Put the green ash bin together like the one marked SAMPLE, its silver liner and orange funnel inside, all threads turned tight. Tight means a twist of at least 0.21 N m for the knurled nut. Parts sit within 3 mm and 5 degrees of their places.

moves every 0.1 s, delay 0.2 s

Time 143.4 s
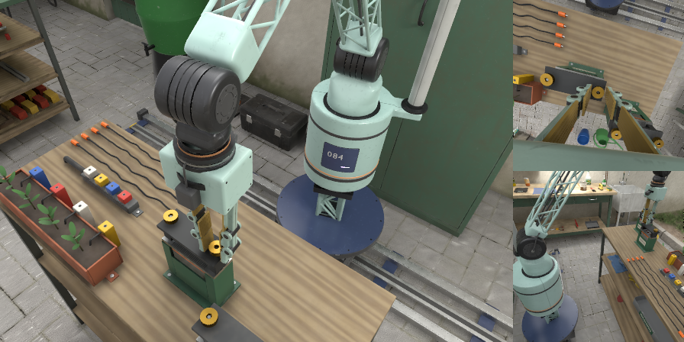C545 R483661362500600500588500453037e538532457

R500501500500460500500
R500500500500460500500
R500500500500460500500
R500500500500460500500
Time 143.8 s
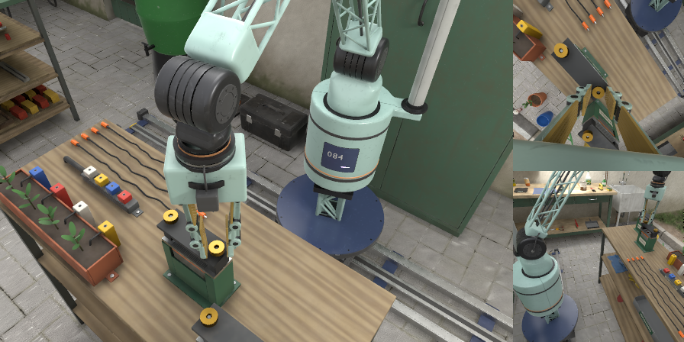C545 R483661363500600500599500513037e538532457

R500500500500461500500
R500500500500461500500
R500500500500460500500
R500500500500460500500
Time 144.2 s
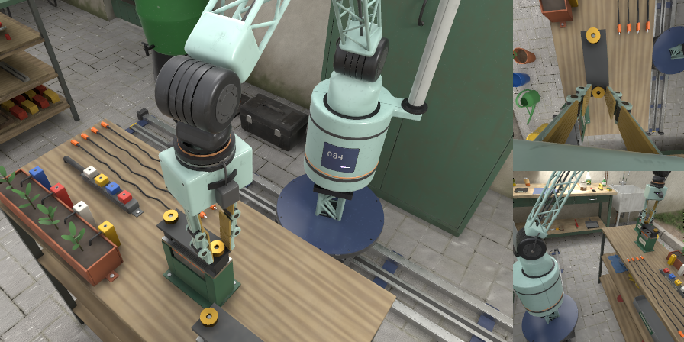C545 R483661362500600500568500573037e538532457

R500500500500460500500
R500500500500460500500
R500500500500460500500
R500500500500460500500
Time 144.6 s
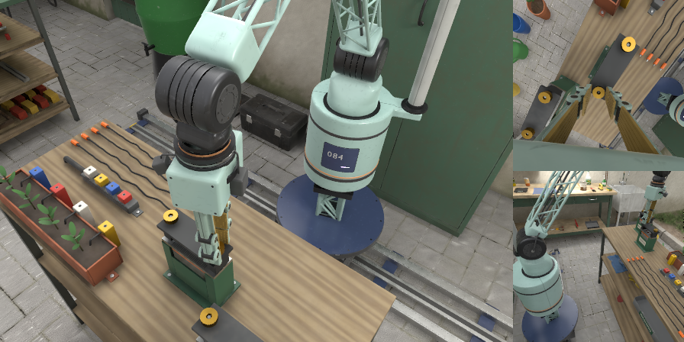C545 R483661362500600500520500598037e538532457

R500500500500461500500
R500500500500461500500
R500500500500460500500
R500500500500464500479
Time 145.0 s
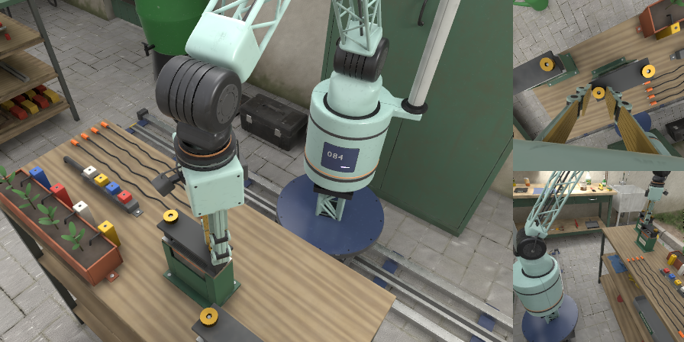C545 R483661362500600500459500591037e538532457

R500500500500479500500
hold
hold
hold
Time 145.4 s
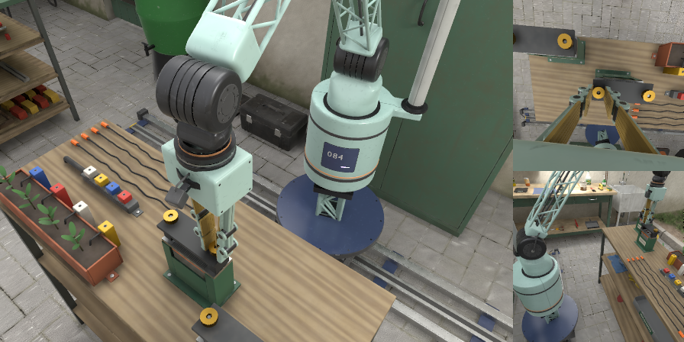C545 R483661363500600500425500566029e538532457

hold
R500500500500504500500
R500500500500519500500
R500500500500533500500
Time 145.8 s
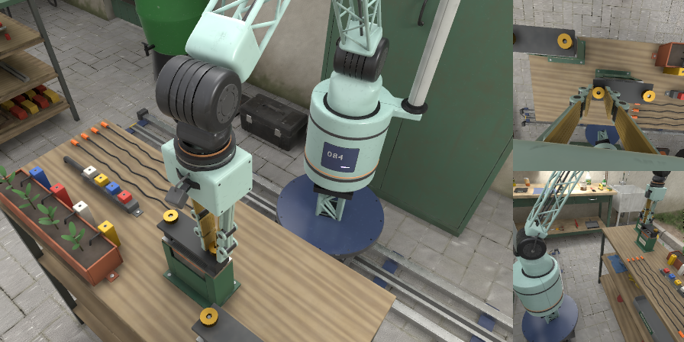C545 R483661363500600500426500568028e538532457

R500500499500539500500
R500500500500540500500
R500500500499540500500
R500500500500540500500
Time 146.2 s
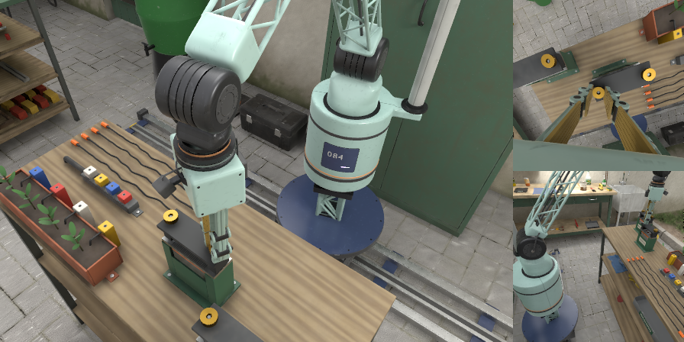C545 R483661363500600500468500595028e538532457

R500500500500540500500
R500500500500540500500
R500500500500540500500
R500500500500540500500
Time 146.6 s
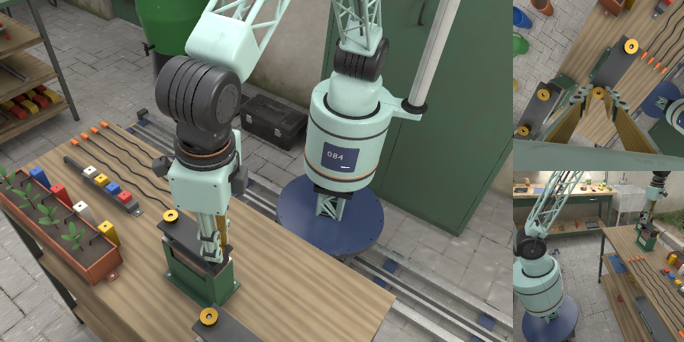C545 R483661362500600500529500596028e538532457

R500500500500540500500
R500500500500540500500
R500500500500540500500
R501500500500540500500
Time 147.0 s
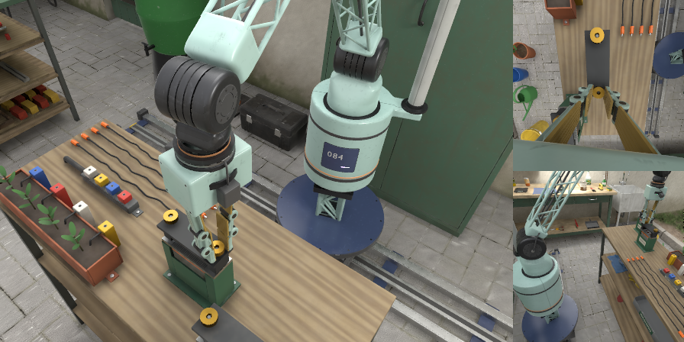C545 R483661362500600500584500555028e538532457

R501500500500539500500
R500500500500539500500
R500500500500540500500
R501500500500540500500
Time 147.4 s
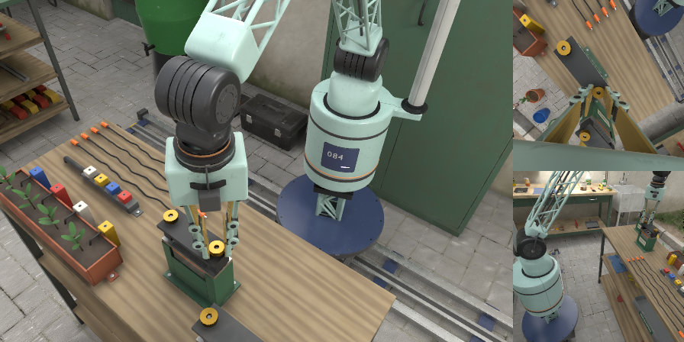C545 R483661362500600500600500504028e538532457

R501500500500540500500
R501500500500540500500
R501500500500540500500
R501500500500540500500
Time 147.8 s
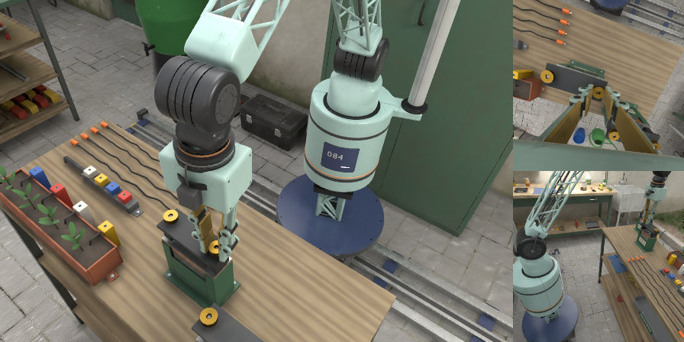C545 R483661362500600500584500445028e538532457

R501500500500540500500
R501500500500540500500
R501500500500540500500
R501500500500539500500
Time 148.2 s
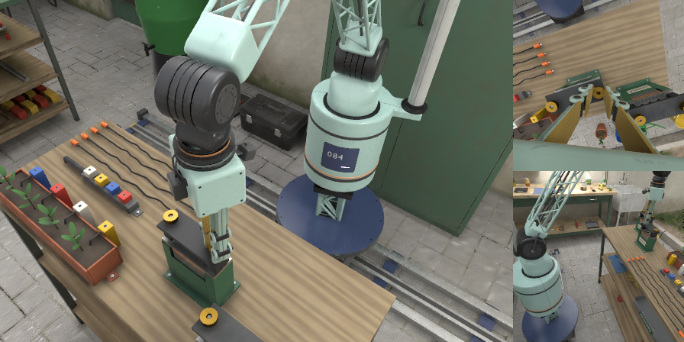C545 R483662362500600500536500407028e538532457

R501500500500539500500
R501500500500540500500
R501500500500540500500
R501500500500540499500
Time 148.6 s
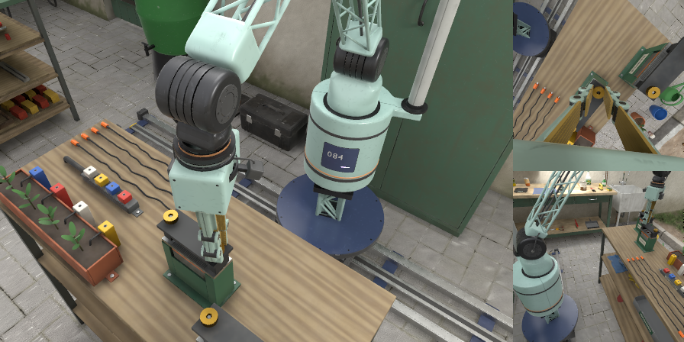C545 R483662363500600500476500403028e538532457

R501500500500540499500
R501500500500540500500
R501500499500540500500
R501500499500540500500
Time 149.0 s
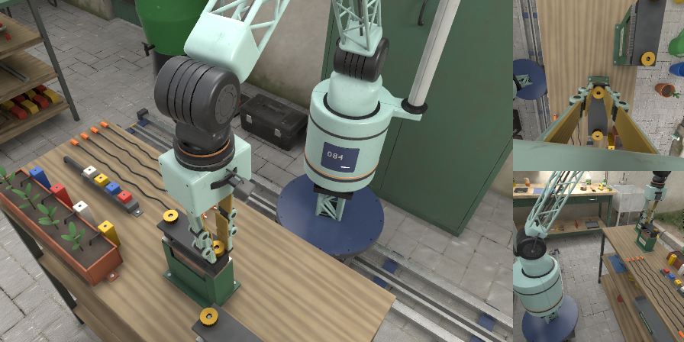C545 R483662363500600500423500436028e538532457

R501500499499540500500
R501500500499540500500
R501500500500540500500
R501500499500533500500
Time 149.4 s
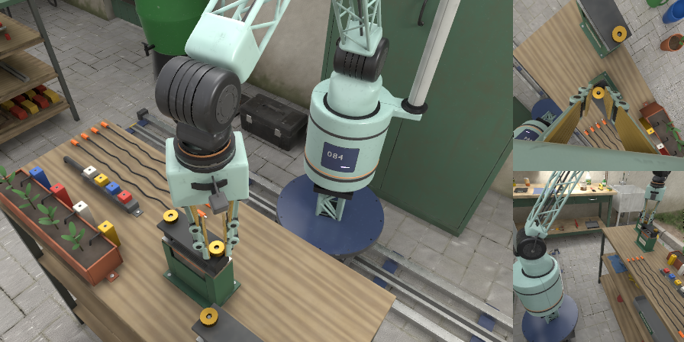C545 R483662363500600500400500500028e538532457

R501500499500517500500
hold
hold
R500500499500500500510
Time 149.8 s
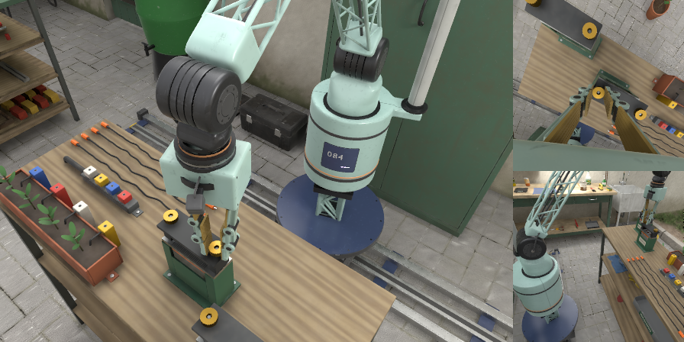C545 R483662363500600500405500531028e538532457

R500500499500500500508
hold
R501499500
R500499500500498500500
R500500500500485500500
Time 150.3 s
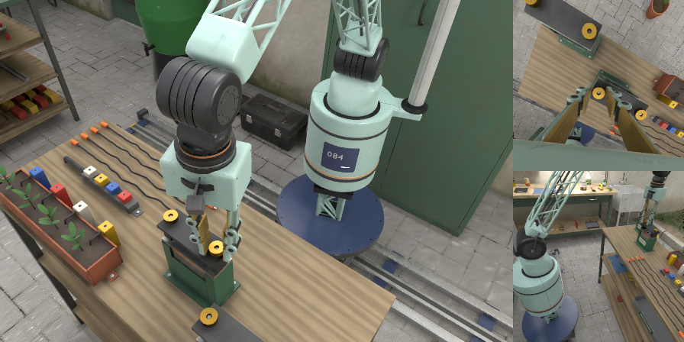C545 R483662362500600500405500531037e538532457

R500501500500470499500
R500500500500462499500
R499500500500460500500
R500500500500460500500
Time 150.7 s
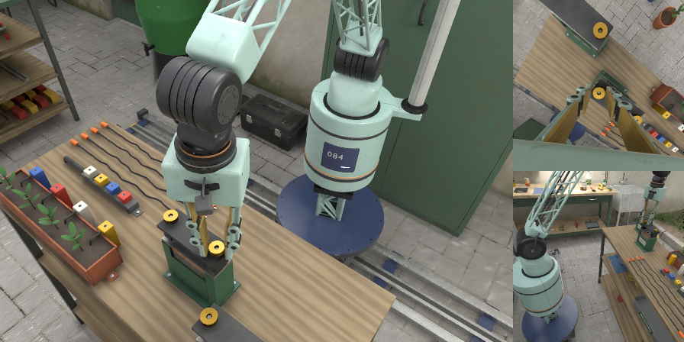C545 R483662362500600500400500508037e538532457

R500500500500460500500
R500500500500460500500
R501500500500460500500
R500500500500460500500
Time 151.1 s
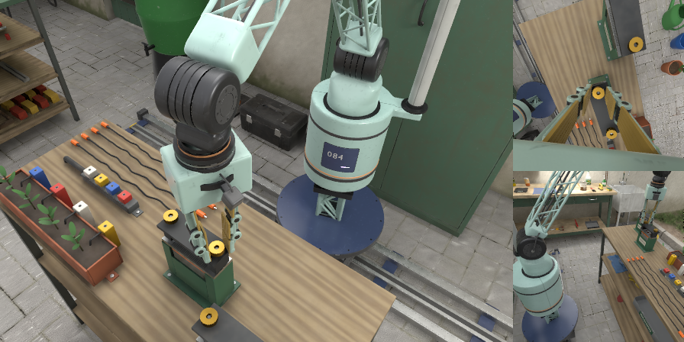C545 R483662362500600500419500442037e538532457

R500500500500460500500
R500500500500461500500
R500500500500461500500
R500500500500460500500
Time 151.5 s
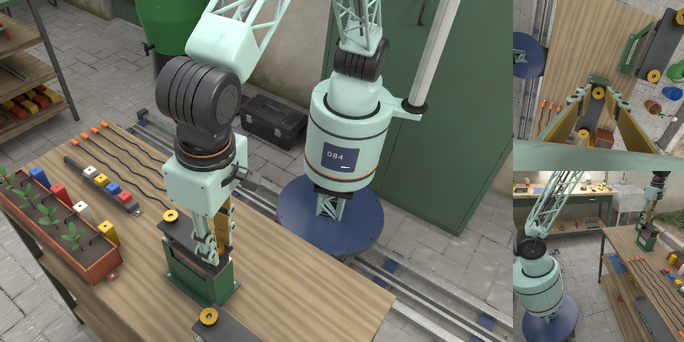C545 R483662362500600500468500405037e538532457

R500500500500460500500
R500500500500460500500
R500500500500460500500
R500500500500460500500
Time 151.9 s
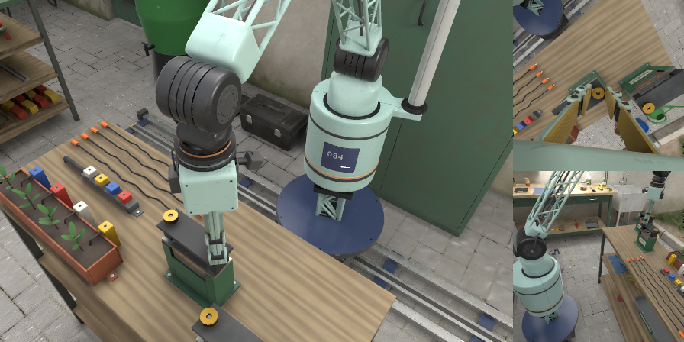C545 R483662362500600500521500402037e538532457

R500500500500460500500
R500500500500460500500
R500500500500460500500
R500500500500460500500
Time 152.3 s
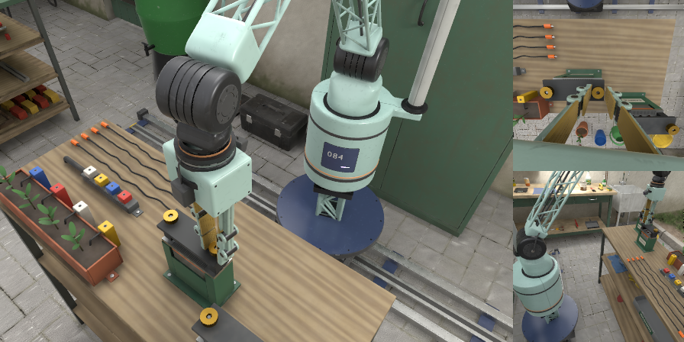C545 R483662362500600500574500433037e538532457

R500500500500461500500
R500500500500461500500
R500500500500460500500
R500500500500460500500
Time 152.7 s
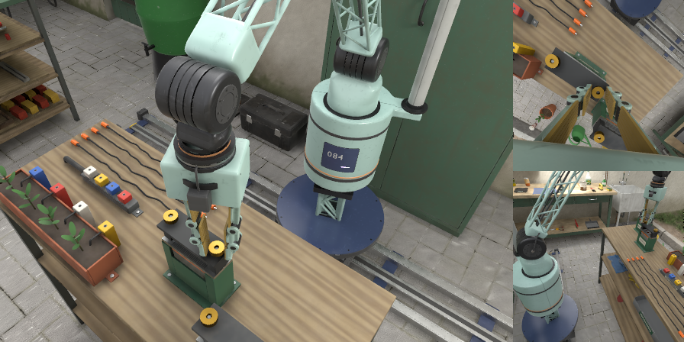C545 R483662362500600500599500488037e538532457

R500500500500460500500
R500500500500460500500
R500500500500460500500
R500500500500460500500
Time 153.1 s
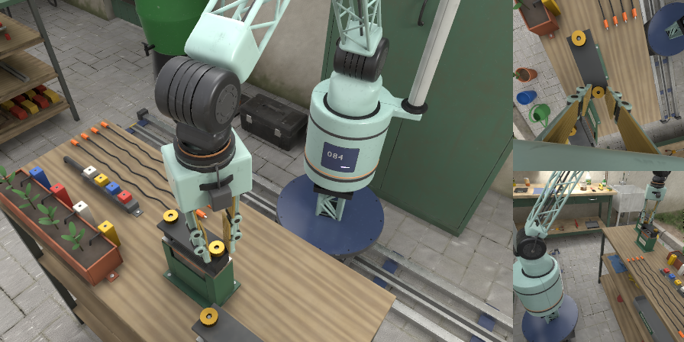C545 R483662362500600500584500555037e538532457

R500500500500461500500
R500500500500461500500
R500500500500460500500
R500500500500460500500
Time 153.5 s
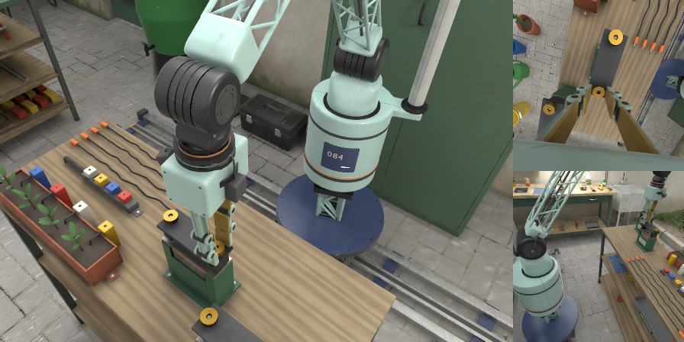C545 R483662362500600500537500593037e538532457

R500500501500460500500
R500500501500460500500
R500500500499460500500
R500500499499460500500
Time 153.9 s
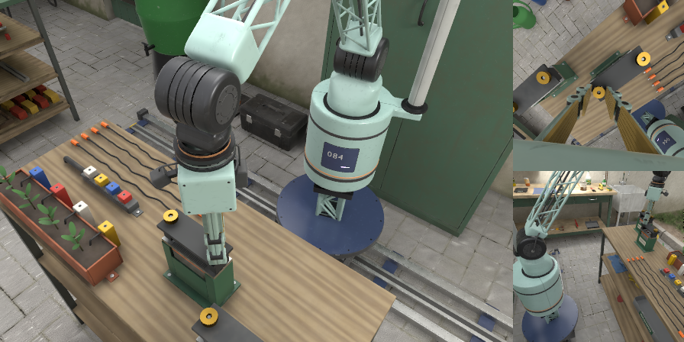C545 R483662363500600500475500597037e538532457

R499500500500463500479
R500500500500478500500
R500500500500493500500
hold
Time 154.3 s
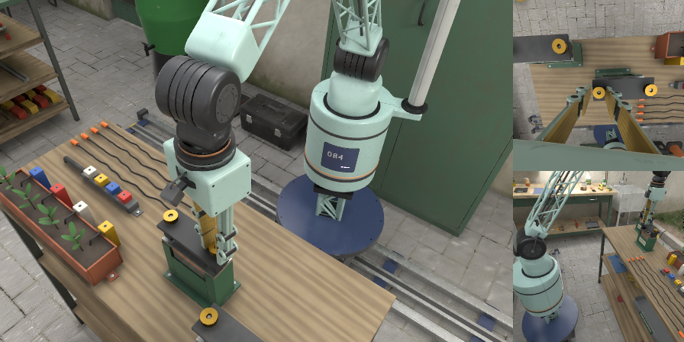C545 R483662362500600500430500571037e538532457

hold
hold
R500499499500503500500
R500499499500518500500
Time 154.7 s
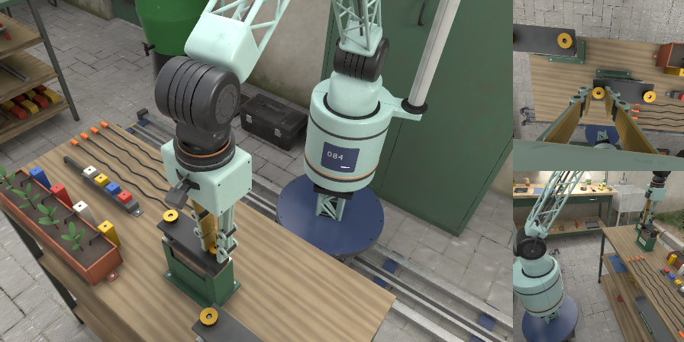C545 R483662363500600500425500567029e538532457

R500499499500533500500
R500499499500539500500
R500499499500540500500
R500499500500541500500
